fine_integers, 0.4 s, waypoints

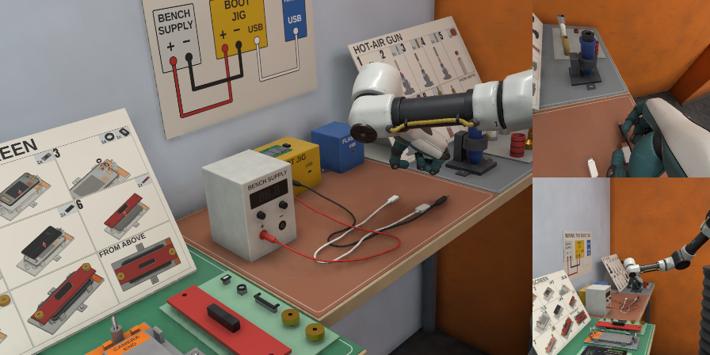R 270 -673 73, 19 -30 -93, -95 -28 -10, 15, tips 17 25 106, 17 68 108, 7 44 74, -10 40 66, -21 39 60. Base. Camera 228 352 514, 29 -87 -40, -96 -28 -9
26992,-67318,7271,23621,-17986,5093,1549,1735,2543,10640,1737,6825,10782,665,4360,7381,-985,3990,6581,-2142,3891,5951,0,0,0

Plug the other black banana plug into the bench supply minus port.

22611,-67944,3371,21452,-19334,3777,1551,1731,2538,10641,1727,6854,10801,666,4361,7391,-989,3982,6581,-2120,3894,5957,0,0,0
